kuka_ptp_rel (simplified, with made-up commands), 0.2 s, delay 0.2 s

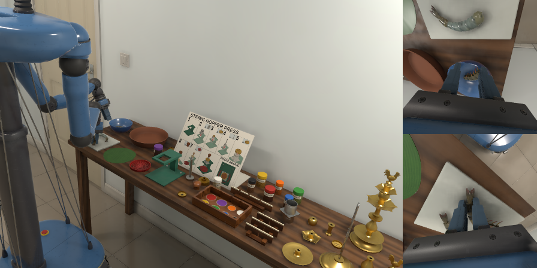R joints -36 1 100 3 -93 -4, 391 21 30, 8 12 -99, -65 76 4, 15. L joints -6 19 87 20 -98 -12, 567 88 103, 9 -35 -93, 39 87 -29, 37. Torso joints 705. Base. Camera -865 -1332 965, 80 42 -43, 50 -86 9

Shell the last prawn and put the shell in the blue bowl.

R: PTP_REL {A1 1.96, A2 -3.56, A3 3.02, A4 3.92, A5 6.90, A6 -3.65}
R: GRIP(13.9)
L: PTP_REL {A1 3.58, A2 -5.97, A3 5.46, A4 7.40, A5 3.20, A6 -1.48}
